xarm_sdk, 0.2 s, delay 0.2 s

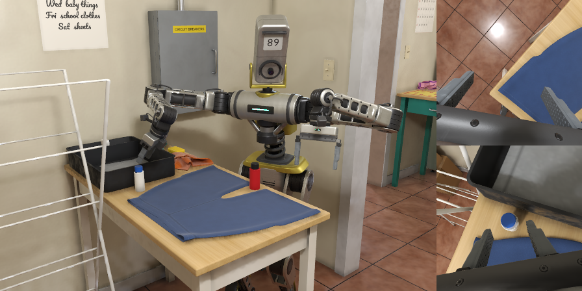R 474 -328 140, 7 -53 -85, -99 -14 1, 55. L 425 330 203, 26 2 -97, 8 -100 0, 110. Base. Camera 1662 675 631, -84 -47 -28, -49 87 -1
right.set_servo_cartesian([473.8, -327.8, 139.9, 179.6, -32.1, -81.7])
right.set_gripper_position(424)
left.set_servo_cartesian([424.9, 330.0, 202.8, 180.0, -15.2, 4.9])
left.set_gripper_position(850)
base.move(0.0, 0.0, 0.0)

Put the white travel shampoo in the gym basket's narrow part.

right.set_servo_cartesian([476.0, -312.7, 134.3, 179.6, -31.9, -81.7])
left.set_servo_cartesian([424.9, 330.1, 202.5, 180.0, -15.1, 4.9])
base.move(0.1, 0.0, 0.0)
